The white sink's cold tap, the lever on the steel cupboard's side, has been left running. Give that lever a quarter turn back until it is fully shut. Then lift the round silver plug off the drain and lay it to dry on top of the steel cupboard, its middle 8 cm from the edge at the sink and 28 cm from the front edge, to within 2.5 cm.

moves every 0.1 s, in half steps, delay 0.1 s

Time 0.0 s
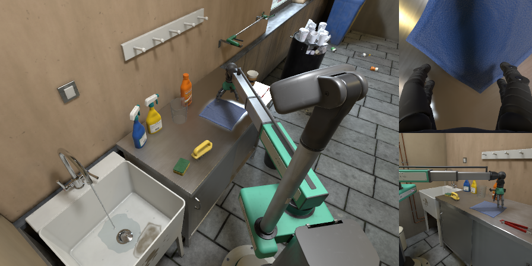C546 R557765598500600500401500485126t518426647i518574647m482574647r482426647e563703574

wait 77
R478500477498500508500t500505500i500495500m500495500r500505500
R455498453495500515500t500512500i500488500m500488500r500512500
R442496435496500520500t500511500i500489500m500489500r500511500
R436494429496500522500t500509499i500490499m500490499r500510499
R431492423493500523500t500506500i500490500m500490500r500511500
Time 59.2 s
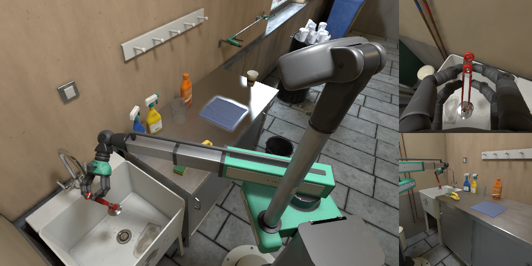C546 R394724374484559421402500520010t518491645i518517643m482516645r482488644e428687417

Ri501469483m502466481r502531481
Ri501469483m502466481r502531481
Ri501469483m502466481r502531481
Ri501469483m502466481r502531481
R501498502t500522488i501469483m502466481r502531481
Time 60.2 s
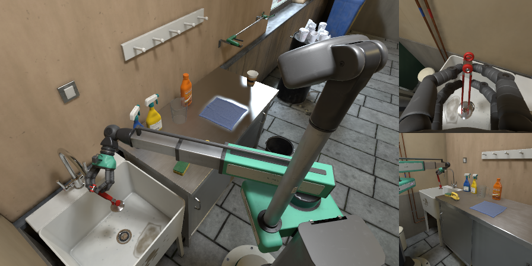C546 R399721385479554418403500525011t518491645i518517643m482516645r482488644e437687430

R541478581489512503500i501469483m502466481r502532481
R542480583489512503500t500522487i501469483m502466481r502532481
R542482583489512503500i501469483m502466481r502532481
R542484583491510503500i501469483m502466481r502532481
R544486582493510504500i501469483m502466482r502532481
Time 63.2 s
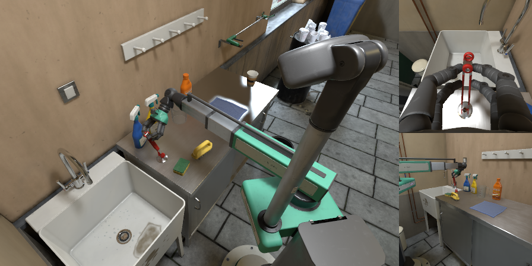C546 R439724459456559433416500555012t518490645i518518644m482516645r482487645e485687484

Rt500505498i502492497m502491497r502509496
Rt500504498i502494498m502492498r502508497
Ri502495498m502493498r502507497
Ri502496498m502493497r502507497
R504494507498500501500t500504499i502496499m502492497r502507497
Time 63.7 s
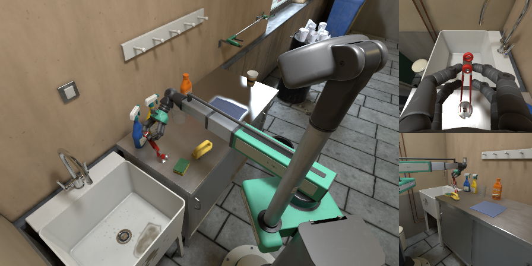C546 R439724459456559433416500555014t518489646i518519644m482519646r482484646e485687484

R510488515494500505500i502496499m502491497r502508497
R514484523492500506500i502496499m502491497r502508497
R519480527490500505500i502496499m502491497r502508497
R523480534490500505500t500503498i502496499m502491497r502508497
R527480542490500505500i502496499m502491497r502507497
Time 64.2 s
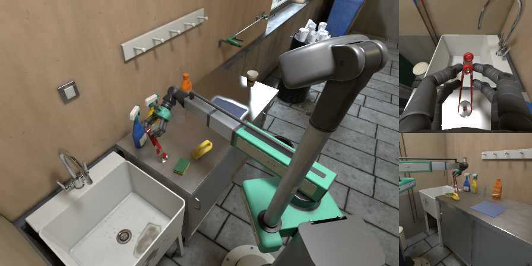C546 R443720465453553429416500555015t518489646i518520644m482520646r482484646e490687492

R530484546493500504500i502496499m502491497r502507497
R530488546494500505500i502496499m502491497r502508497
R532492547i502497499m502491497r502508497
R530494546498500501500i502497499m502491497r502508497
R519496529i502497499m502491497r502508497
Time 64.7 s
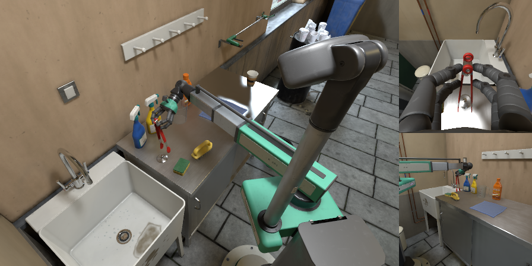C546 R451716477451547426416500555015t518488645i518520644m482520646r482483646e498687505

R507498511i502497499m502491497r502508497
Rt500503499i502497499m502491497r502508497
Ri502496499m502491497r502508497
R501502498502500501500t500505498i502494498m502488496r502511496
R509510492511504505500t500514494i501482493m502475490r502522490
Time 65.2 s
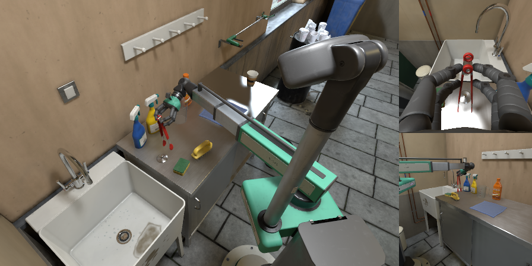C546 R453716480451546426416500555016t518488646i518520644m482520646r482483646e499687506

R520518487521510513500t500523488i501469484m502463480r502535480
R531522486529514515500t500523487i501468483m502464480r502534480
R534524489531514514500i501469483m502470483r502529482
R538524492532512512500i501470483m502470483r502529483
R538524497531512507500i501469483m502470483r502529483
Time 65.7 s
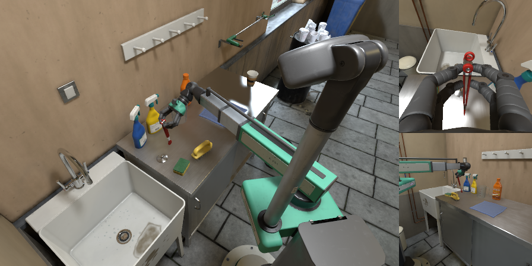C546 R459721478439555443423478560009t518492644i518517643m482514644r482490643e514687492

R539524503532512505500i501469483m502470483r502529483
R537524509534512504500i501469483m502470483r502528483
R533524514535512502500i501469483m502470483r502528483
R532524520534512500500i501469483m502470483r502528483
R529524529533512495500i501469483m502470483r502528483
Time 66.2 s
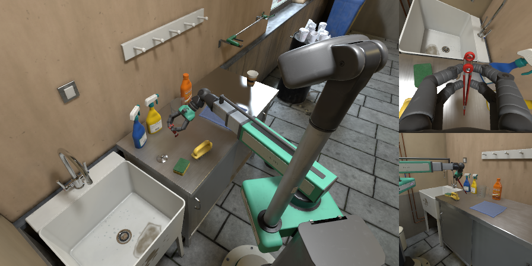C546 R469728481431566469432456558009t518492644i518517643m482514644r482490643e528687479

R527524537533512493500i501469483m502470483r502528483
R525522543532512491500i501469483m502470483r502528483
R526522547533512489500i501469483m502470483r502528483
R527522550532512484500i501469483m502470483r502528483
R528522552529514481500i501469483m502470483r502528483
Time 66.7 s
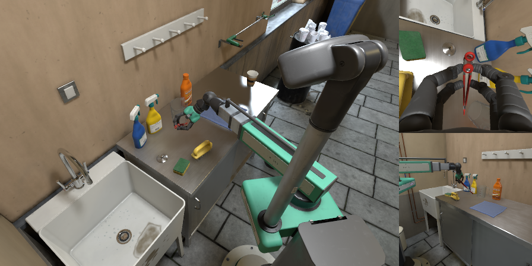C546 R477734493435576499433444550009t518492644i518517643m482514644r482490643e532687474

R532522555525514478500i501469483m502470483r502528483
R537520557524512476500i501469482m502470483r502528483
R551518561522512475500i501469482m502470483r502528483
R562516564520510475500i501469482m502470483r502528483
R572514567516508475500i501469483m502470484r502528484
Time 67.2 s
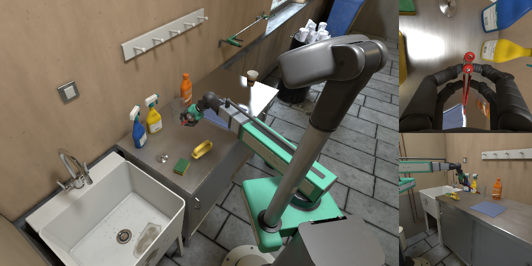C546 R489740510454586524427448546009t518492644i518517643m482514644r482490643e532687476

R576512567511508478500i501469483m502470484r502528484
R579510565508506479500i501469482m502470483r502528483
R579508563508506481500i501469483m502470483r502529483
R579506563505504483500i501469483m502470483r502529483
R581504564505502483500i501469483m502470483r502529483
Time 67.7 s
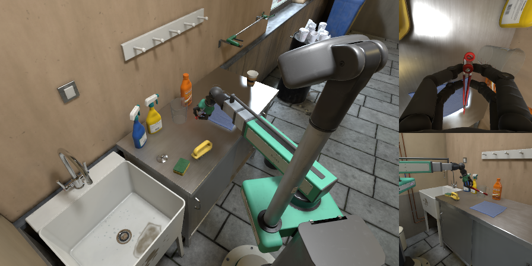C546 R511743529473590533421459546009t518492644i518517643m482513644r482489644e542687488

R581504564505502485500i501469483m502470483r502529483
R581504564504504487500i501469483m502470483r502529483
R581502564502502486500i502469483m502470483r502529483
R581502564502502486500i502469483m502470483r502529483
R581502564502502488500i502469482m502470483r502529483
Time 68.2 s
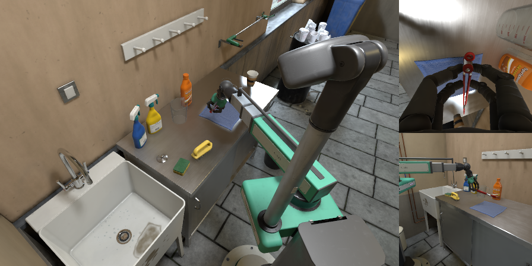C546 R534744547485592536417469547009t518492644i518517643m482514645r482489644e554687503

R580502561502502488500i502469482m502470483r502529483
R581502564502500488500i502469482m502470483r502528483
R581502564502500488500i502469483m502470483r502528483
R581502564499502489500i502469483m502470483r502528483
R582500562499502489500i502469482m502470483r502528483
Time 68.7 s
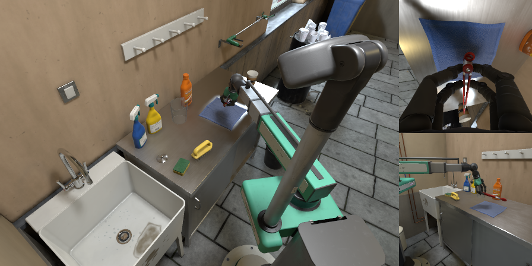C546 R557745565495593536415478547009t518491644i518516643m482513644r482489644e568688520

R582500562499500489500i502469482m502470483r502528483
R582500562499500489500i502469482m502470483r502528483
R581500564499500489500i502469482m502470483r502528483
R583500564499500489500i502469482m502470483r502528483
R584500562498500491500i502469482m502470483r502528483
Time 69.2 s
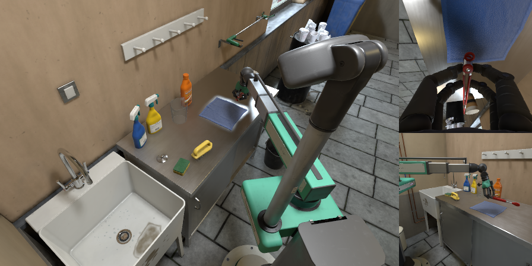C546 R580745582504594534413487548009t518491644i518516643m482513644r482489644e583687539

R582500562497500491500i502469482m502470483r502528483
R584500562497502491500i502469482m502470483r502528483
R584500562497502491500i502469482m502470483r502528483
R579500557496500493500i502469482m502470483r502528483
R570500552496500493500i502469482m502470483r502528483
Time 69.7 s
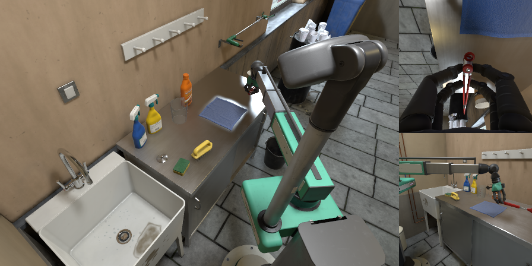C546 R604746599511595530413495549009t518491644i518516643m482513644r482489644e599687558

R560500545498500493500i502469482m502470483r502528483
R546500535497500495500i502469482m502470483r502528483
R526498518i502469482m502470483r502528483
R509498505i502469482m502470483r502528483
R500498500502500499500i502469482m502470483r502528483
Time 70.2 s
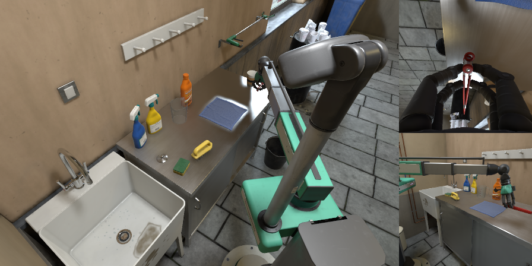C546 R616746609515595527412500548009t518491644i518516643m482513644r482489644e607687567

R498500499i502469482m502470483r502528483
Ri502469482m502470483r502528483
R500506500i502469482m502470483r502528483e498508499
R500518500i502469482m502470483r502528483e500518500
R500532500i502469482m502470483r502528483e500532500
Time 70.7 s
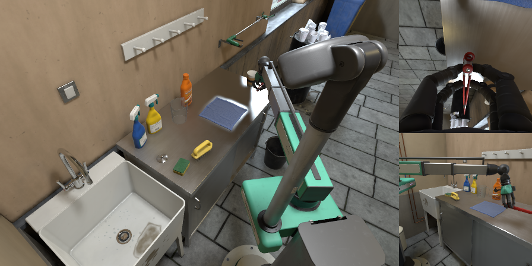C546 R616747608515595527412500548009t518491644i518516643m482513644r482489644e607689567

R500544500i502469482m502470483r502528483e501540502
R500554500i502469482m502470483r502528483e503544505
R500558500i502469482m502470483r502528483e502544507
R500554500i502469482m502470483r502528483e499544502
R501552498i502469482m502470483r502528483e500542500
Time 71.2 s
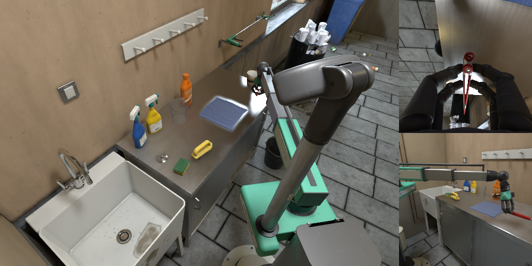C546 R616759609514595526412500548009t518491644i518516643m482513644r482489644e607701567

R499552498i502469482m502470483r502528483e500542500
R500552500i502469482m502470483r502528483e500542500
R500552500t499522487i502469482m502470483r502528483e499542502
R500552500i502469482m503470483r502528483e499542502
R500550500i502469482m503470483r502528483e498542499
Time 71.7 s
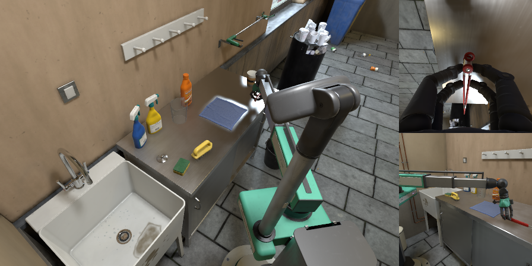C546 R616771608514595526412500548009t518491644i518516643m482514645r482490644e607714567

R500540500t500522487i502469482m503470483r502528483e497542495
R500526500i502469482m502470483r502528484e497528497
Ri502469482m502470483r502528484
Rt500521488i502469482m502470483r502528484
Ri502469482m502470483r502528484
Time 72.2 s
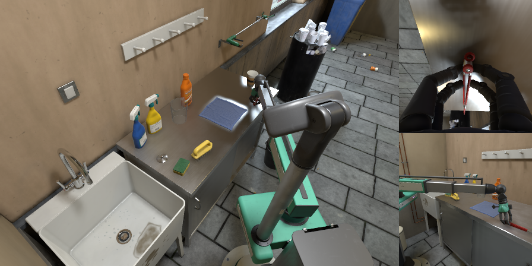C546 R616778608515595527412500548009t517492644i518517643m482514645r482490644e607720567

Ri502469482m502470483r502528484
Ri502469482m502470483r502528484
R500500500500500500500t500513494i501480491m502481492r502518492
Rt500502499i500496499m500496499r500503499
Rt500499500i500501500m500501500r500499500
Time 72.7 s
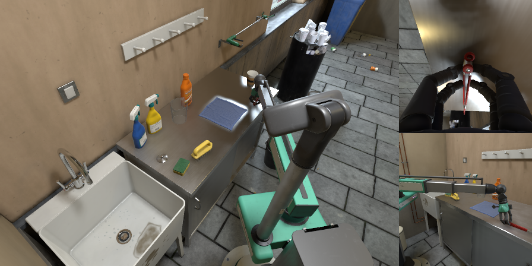C546 R616778608515595527412500548010t517491644i518517643m482514645r482489644e607720567

R500500500t500497500i500502500m500502500r500498500
Rt500497500i500501499m500499498r500498499
Rt500491501i500504500m500502499r500497499
Rt501478502i500517502m500512500r500486500
Rt501465501i500530502m500524500r500475500
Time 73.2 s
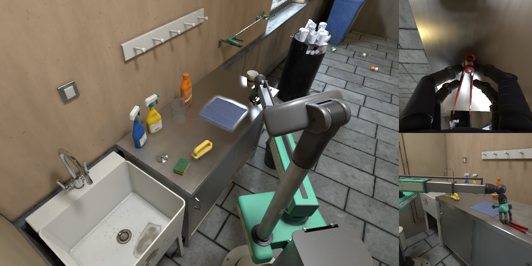C546 R616778608515595527413500549022t517485644i518523644m482522646r482480645e607720567

Rt501457499i500541500m500527500r500471501
Rt501464497i500539498m500516500r500482501
Rt501487499i500535497
Rt500507502i500522496
Rt500513503i500500501
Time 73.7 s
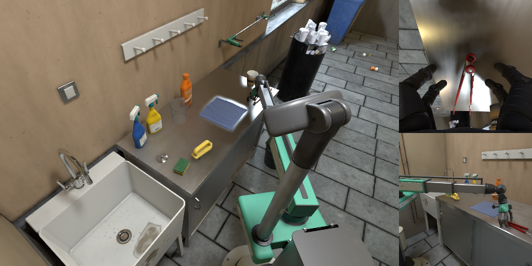C546 R616779608515595527412500548115t519440644i518571643m482548646r482452647e607720567

Rt500510502i500483504
Rt500508501i500478504
Rt500509501i500481502
R499498502504500499500i500485503m500489500r500511500
R499488502517500491500t500519500i500469502m500471497r500529497
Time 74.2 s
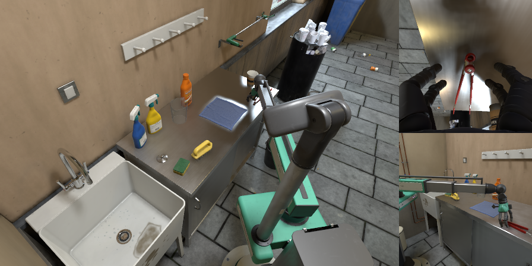C546 R616778608516595528412500548093t518449646i518558645m482547646r482452647e606720566

R498476499530500484500t500530496i500454496m500458490r500543490
R498466493532500483500t500495500i500500499m500512501r500488500
R494460486532500483500i500516500
R488456478532500483500
R483452466532500483500
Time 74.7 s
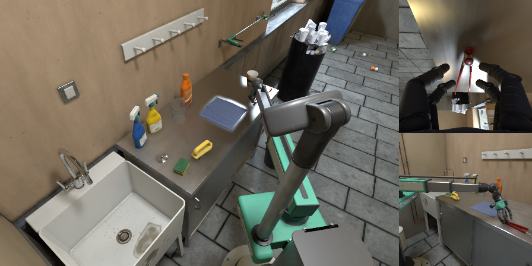C546 R615770607528581551412500548072t518455647i518543647m482541647r482459647e598720548

R477450458532500483500
R473446452533500481500
R470442445533500481500
R473450452527500485500
R485474475515500492500
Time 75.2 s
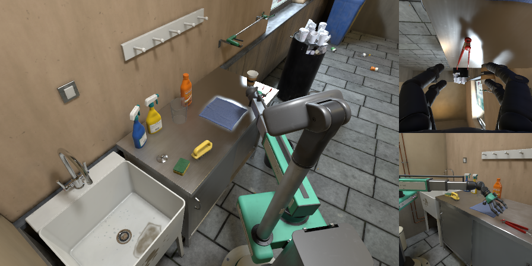C546 R609755595540557572412500548079t518452647i518547647m482548647r482452646e586720524

R497494495
R501500502
hold
hold
hold
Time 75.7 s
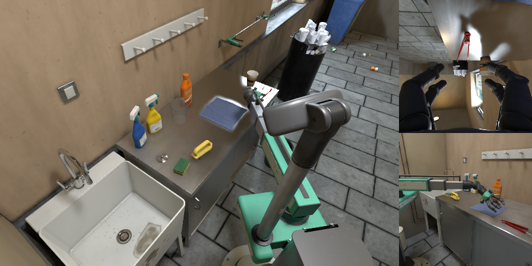C546 R607752593541553574412500548079t518452647i518547647m482548647r482452646e586720523

hold
hold
hold
hold
hold
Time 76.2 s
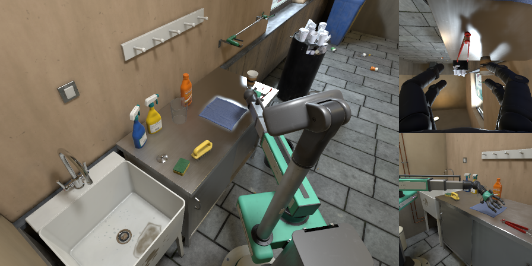C546 R608752593541553574412500548079t518452647i518547647m482548647r482452646e586720523

hold
hold
hold
hold
hold
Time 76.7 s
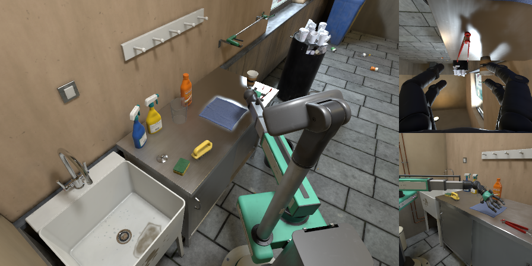C546 R608752593541553574412500548079t518452647i518547647m482548647r482452646e586720523

hold
hold
hold
hold
hold
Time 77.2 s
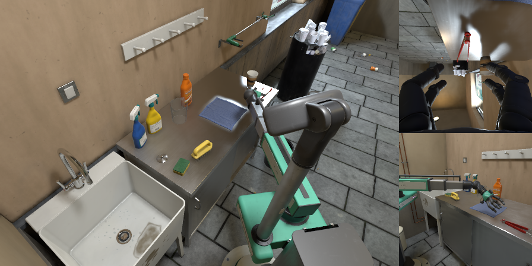C546 R608752593541553574412500548079t518452647i518547647m482548647r482452646e586720523

done
